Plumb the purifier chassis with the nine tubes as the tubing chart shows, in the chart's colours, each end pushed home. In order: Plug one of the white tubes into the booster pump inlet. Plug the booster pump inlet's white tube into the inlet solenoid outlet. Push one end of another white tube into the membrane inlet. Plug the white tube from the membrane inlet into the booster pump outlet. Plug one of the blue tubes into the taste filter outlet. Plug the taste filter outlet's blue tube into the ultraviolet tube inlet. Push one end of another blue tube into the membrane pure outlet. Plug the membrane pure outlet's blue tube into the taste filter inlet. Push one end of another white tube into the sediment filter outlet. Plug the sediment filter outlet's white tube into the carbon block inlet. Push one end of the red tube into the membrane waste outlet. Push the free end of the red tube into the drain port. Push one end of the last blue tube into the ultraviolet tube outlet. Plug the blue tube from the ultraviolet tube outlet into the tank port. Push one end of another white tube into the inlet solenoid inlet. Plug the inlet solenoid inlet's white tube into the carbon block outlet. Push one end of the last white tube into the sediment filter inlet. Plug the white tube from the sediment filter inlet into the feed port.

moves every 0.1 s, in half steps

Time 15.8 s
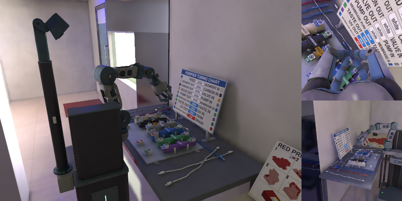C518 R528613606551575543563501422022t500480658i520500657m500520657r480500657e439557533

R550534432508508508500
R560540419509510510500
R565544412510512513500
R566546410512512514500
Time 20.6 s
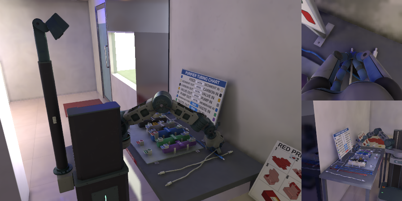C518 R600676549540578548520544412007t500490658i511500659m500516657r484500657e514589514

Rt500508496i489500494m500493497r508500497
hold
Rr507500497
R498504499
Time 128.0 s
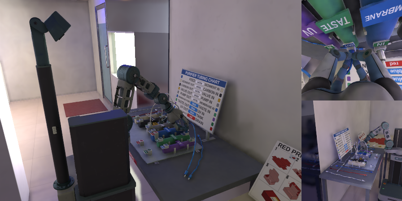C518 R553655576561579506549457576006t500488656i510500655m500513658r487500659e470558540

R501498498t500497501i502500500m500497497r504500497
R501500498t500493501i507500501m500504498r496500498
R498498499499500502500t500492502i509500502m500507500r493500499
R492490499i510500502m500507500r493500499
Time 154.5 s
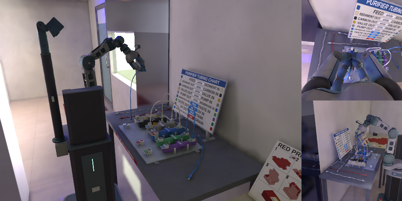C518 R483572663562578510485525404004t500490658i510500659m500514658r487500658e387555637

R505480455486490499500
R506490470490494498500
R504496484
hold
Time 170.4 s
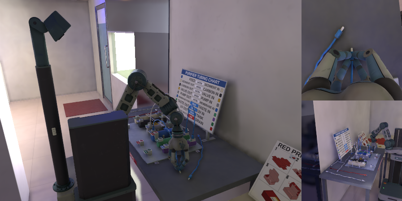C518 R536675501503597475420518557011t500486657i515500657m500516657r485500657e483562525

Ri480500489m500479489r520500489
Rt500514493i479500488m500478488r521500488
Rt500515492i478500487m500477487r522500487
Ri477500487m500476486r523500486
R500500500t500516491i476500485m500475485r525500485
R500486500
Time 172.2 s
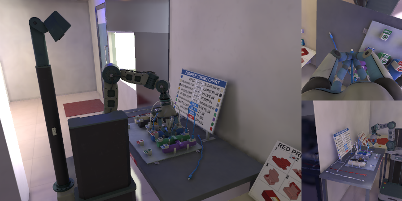C518 R524637525516597480512518598005t500490656i511500656m500514657r487500657e445555533

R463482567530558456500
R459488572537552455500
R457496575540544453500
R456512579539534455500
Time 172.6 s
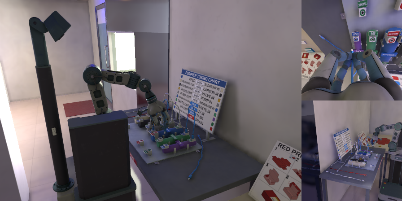C518 R516634541543590493549483586005t500490656i511500656m500514657r487500657e421556531

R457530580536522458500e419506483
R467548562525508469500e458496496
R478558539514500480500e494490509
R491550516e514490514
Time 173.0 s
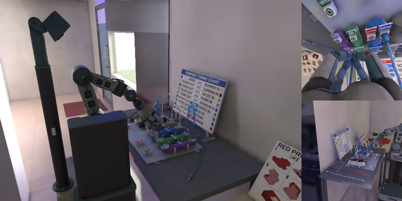C518 R509643555563578505549456575005t500490656i511500656m500514657r487500657e411556530

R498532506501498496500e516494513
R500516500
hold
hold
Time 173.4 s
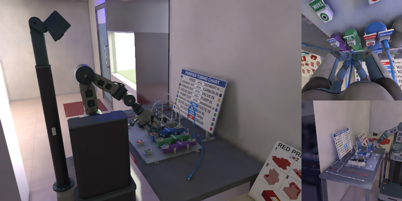C518 R509648555564577506548454575005t500490656i511500656m500514657r487500657e413555532

hold
R500500500
R502504501496500505500
R502508501491500512500
R502510501491500512500
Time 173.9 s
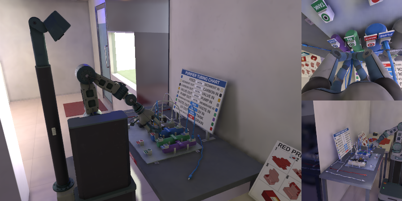C518 R509648555561579504549458576005t500490656i511500656m500514657r487500657e415555532

R502510501494500510500
R500512500
R502512501
R500512500499500502500
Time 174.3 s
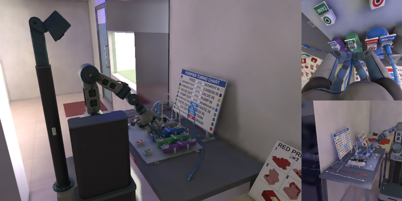C518 R510651555557582501551463578005t500490656i511500656m500514657r487500657e418555534

R500510500
R500510500
R500512500
R500512500
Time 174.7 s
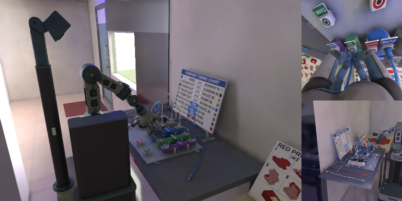C518 R510653555557582501551463578005t500490656i511500656m500514657r487500657e420555535

R500512500
R498510499e501504509
hold
R498500499500500500500e502498494
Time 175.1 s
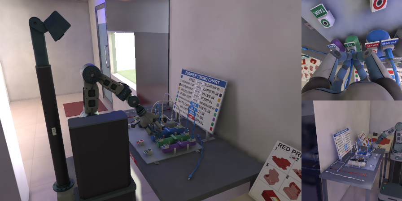C518 R509654555557582501551463578006t500490656i511500656m500514657r487500657e420555536

Rr508500496
hold
hold
hold
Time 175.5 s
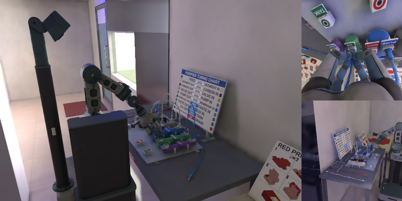C518 R510654555557582502551463578006t500490656i511500656m500514657r487500657e421555535

hold
R498500499
hold
hold
hold
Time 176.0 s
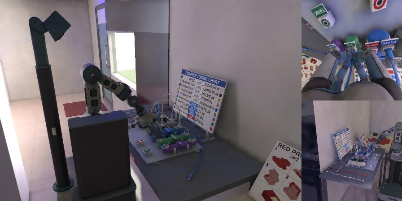C518 R510654555557582501551463578006t500490656i511500656m500514657r487500657e421555535

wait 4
R500502500
R500508500
R501512498
R499518497
R498522499
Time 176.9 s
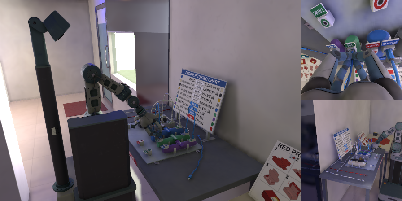C518 R510655555558582502551462577006t500490656i511500656m500515657r487500657e421555535

R498524499
R498524499
R498518499
hold
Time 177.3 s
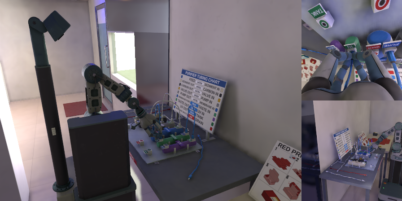C518 R510656555558581502551462577007t500490656i511500656m500515657r486500657e423555536

hold
R502500501499500502500r508500497
R502498501499500504500t500498500i499500499m500496498r503500498
R502498501t500493501i506500501m500502500r497500500
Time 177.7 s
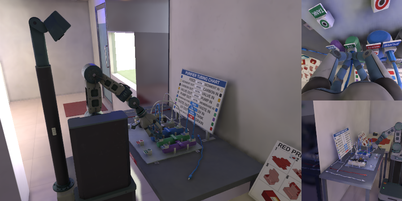C518 R510656555557582501551463578008t500488656i512500656m500515657r486500657e422555535

R499496502t500491501i509500501m500505500r494500500
R496490500t500492501m500505500r494500500
R487480499r494500500
R477460499r497500500e451500487
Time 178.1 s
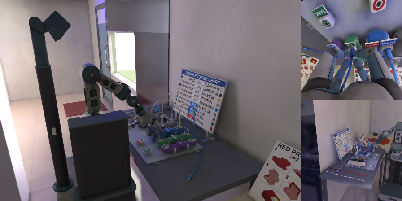C518 R508653555557582501551463578022t500480657i520500657m500520657r479500658e420555534

R468442500499502502500r499500500e433500480
R460430499505504504500r501500500e428500471
R460428497510508506500
R464442492514512508500
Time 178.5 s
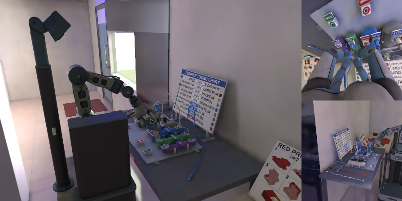C518 R500638555554584504555461573023t500479657i520500657m500521657r479500658e405555529

R467462487514512508500
R478480485510508506500
R487492489507504505500
R496498494
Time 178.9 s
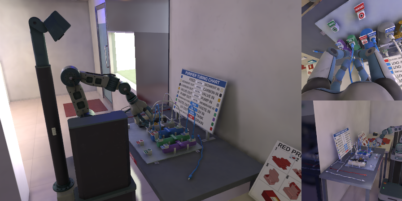C518 R495634552551585507561458568023t500479657i520500657m500521657r479500658e397556526

R499500497
hold
R500500500
hold
B504500500
B511500500
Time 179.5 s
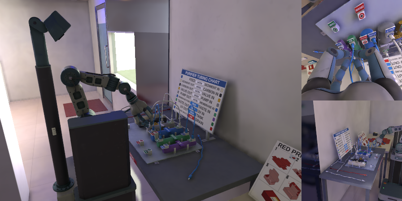C518 R495634552551586507561458568023t500479657i520500657m500521657r479500658e397556527

B519500500
B527500500
B534500500
B541500501
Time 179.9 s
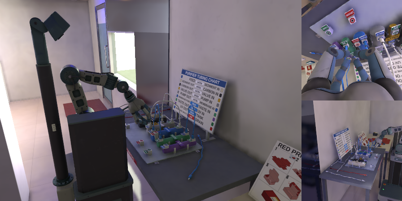C518 R491634563551586507561458568023t500479657i520500657m500521657r479500658e392556537

B547500501
B552500501
B557500500
B562500500
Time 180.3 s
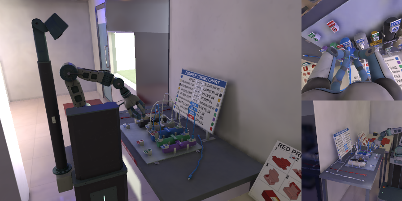C518 R481634584551586507561458568023t500479657i520500657m500521657r479500658e383556558

B565500500
B567500500
B569500501
B570500501
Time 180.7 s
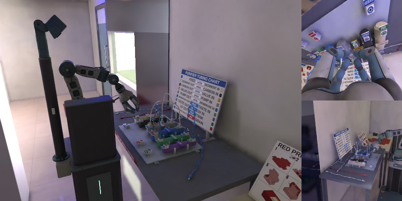C518 R469634611551586507561458568023t500479657i520500657m500521657r479500658e371556586

B569500500
B568500500
B566500500
B563500501
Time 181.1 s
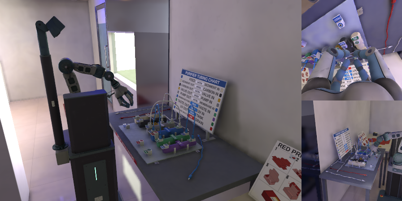C518 R457634640551586507560458568023t500479657i520500657m500521657r479500658e358556613

B559500501
B554500500
B549500500
B543500500
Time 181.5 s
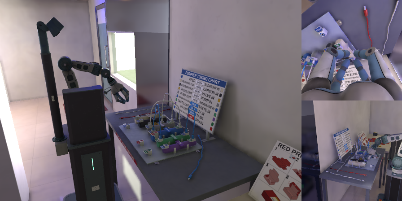C518 R447634662551586507560458568023t500479657i520500657m500521657r479500658e348556636

B536500500
B529500500
B522500500
B514500500
